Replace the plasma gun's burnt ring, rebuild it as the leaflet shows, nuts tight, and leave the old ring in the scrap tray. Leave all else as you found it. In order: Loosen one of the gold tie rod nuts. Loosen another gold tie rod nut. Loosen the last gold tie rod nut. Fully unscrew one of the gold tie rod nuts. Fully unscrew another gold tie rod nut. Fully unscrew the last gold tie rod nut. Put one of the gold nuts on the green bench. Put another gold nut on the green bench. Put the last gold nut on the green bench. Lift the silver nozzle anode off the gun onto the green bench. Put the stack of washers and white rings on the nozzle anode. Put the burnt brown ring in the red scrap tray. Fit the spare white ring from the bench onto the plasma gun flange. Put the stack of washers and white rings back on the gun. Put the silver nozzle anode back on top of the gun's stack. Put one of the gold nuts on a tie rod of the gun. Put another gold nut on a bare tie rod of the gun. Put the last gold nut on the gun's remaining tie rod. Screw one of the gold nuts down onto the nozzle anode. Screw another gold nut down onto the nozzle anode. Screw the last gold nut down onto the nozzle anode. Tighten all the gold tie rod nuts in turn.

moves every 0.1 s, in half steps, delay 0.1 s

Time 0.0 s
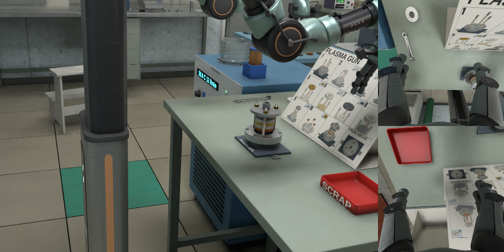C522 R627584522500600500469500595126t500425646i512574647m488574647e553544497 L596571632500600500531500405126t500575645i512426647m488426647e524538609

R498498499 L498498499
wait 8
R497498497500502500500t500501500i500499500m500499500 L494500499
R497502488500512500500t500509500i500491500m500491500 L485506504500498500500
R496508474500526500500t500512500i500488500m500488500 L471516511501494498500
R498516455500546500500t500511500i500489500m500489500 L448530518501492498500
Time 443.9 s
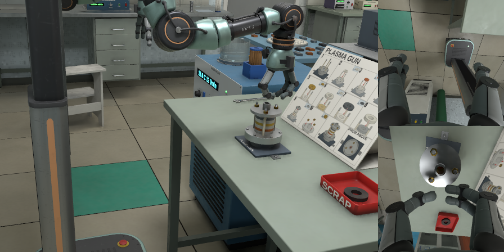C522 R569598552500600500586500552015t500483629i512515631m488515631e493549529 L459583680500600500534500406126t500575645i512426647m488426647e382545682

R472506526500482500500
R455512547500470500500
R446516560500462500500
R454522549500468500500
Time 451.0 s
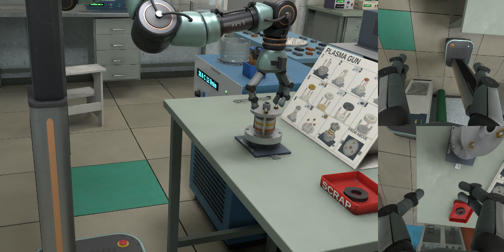C522 R557593526500600501585500552066t500458641i512541642m488541643e484541496 L459583680500600500534500406126t500575645i512426647m488426647e383545682

hold
hold
hold
hold
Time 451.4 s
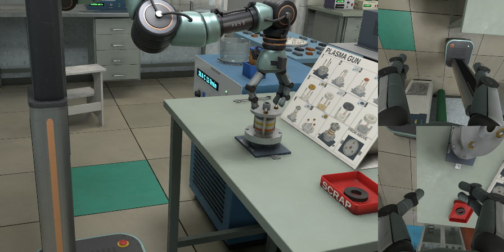C522 R557593526500600501585500552066t500458641i512541642m488541643e484541496 L459583680500600500534500406126t500575645i512426647m488426647e383545682

done
